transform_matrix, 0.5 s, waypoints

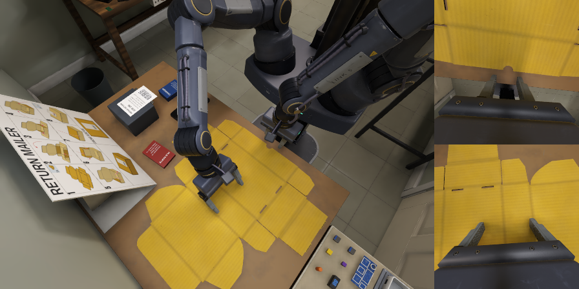R 581 71 18, 0 51 -86, 100 1 0, 100. L 335 64 12, 0 0 -100, 4 -100 0, 44. Base. Camera 713 165 643, -33 -33 -88, -68 74 -2
right matrix: -0.005 1.000 -0.003 0.581 0.861 0.006 0.509 0.071 0.509 0.000 -0.861 0.018; gripper: 0.100
left matrix: 0.999 0.040 0.001 0.335 0.040 -0.999 0.000 0.064 0.001 0.000 -1.000 0.012; gripper: 0.044
base: 0.000 0.000 0.000

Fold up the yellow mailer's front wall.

right matrix: 0.003 1.000 0.000 0.581 0.867 -0.002 0.499 0.071 0.499 -0.002 -0.867 0.010
left matrix: 0.999 0.040 0.003 0.354 0.040 -0.999 0.000 0.063 0.003 0.000 -1.000 0.013
base: 0.000 0.000 -0.001
